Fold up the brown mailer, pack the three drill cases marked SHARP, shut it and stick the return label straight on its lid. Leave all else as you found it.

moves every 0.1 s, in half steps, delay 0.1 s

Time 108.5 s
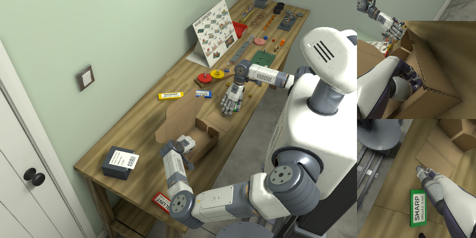C547 R587771539533587536442549434030t555604574i527644597m504653602r483645598l460623585e650710499 L514779460495595531431519431000t513456622i520448623m504444625r488444621l472442609e511714355

R479514487499500501500 Lt503500500i500500501
R487524494482500514500
R498544506465500530500 Lt503501501i500499501
R502558510454500539500 Lt503501501
R499562507453500541500m501506495
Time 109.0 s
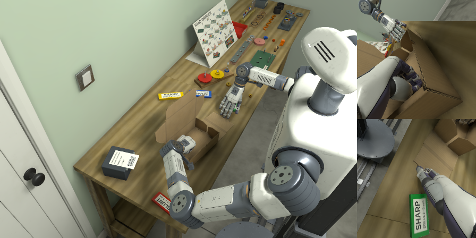C547 R585776538524594526438535430027t555604574i527644596m504649606r483645598l460623585e648713497 L515779460495595531430519431000t513456622i520449624m504444625r488444621l472442609e511714355

R495564503451500540500m501507494 Lt503502501
R488562495454500537500 Li501498501
R481534486468500527500m500509490 Lt503503501
R476494482483500517500r500497503
R470462479494498510500i501500500m499507491r499497503 Lt502502501
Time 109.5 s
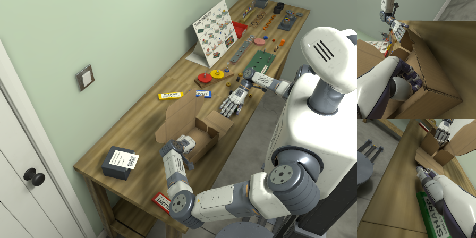C547 R584788537490599488434484427028t555604574i526644597m505650606r483646596l460623585e637718497 L514779460495595531431519431000t513456622i521448624m504444625r488444621l472442609e511714355

R465448477499498507500m499507491r498498502 Lt502500501i500499501
R458446476505498510500i501499501m499507490r498498502 Lt503499500m500501500
R451450477509500516500i501498502r497497503
R443458476511500523500m499508489 Lt503501501
R436464475512500529500m499508488
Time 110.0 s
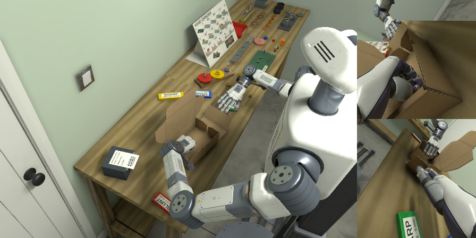C547 R575775530475596488438475425028t555604574i527643597m505650606r485649592l460623585e642719493 L514779460495595531431519431000t513456622i521448624m504445625r488444621l472442609e511714355

R428470476513498533500m499508488r496494506 Lt503502501
R426478474515498535500i500501500m499502496r500499501 Li500498501m500499500
R426488474518496537500m498501496r501501499 Lt502504501
R429498477519496536500
R450504487513498525500m499502494 Lt503502501
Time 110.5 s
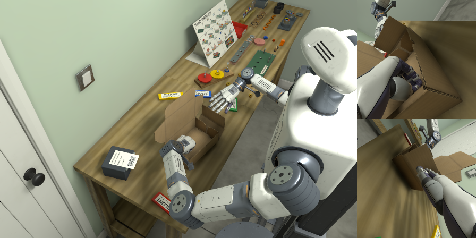C547 R557768523447585500449468420031t555604574i527644597m504656599r482644598l460623585e640726484 L514779460495595531431519431000t513456622i520448623m504444625r488444621l472442609e511714355

Rm500504493 Lt503499501i500500501m500501500
Rm500501497 Lt503498500
Rm500500499
Rm500499501 Lt503500500
Rm500499503 Lt503501501i501498501
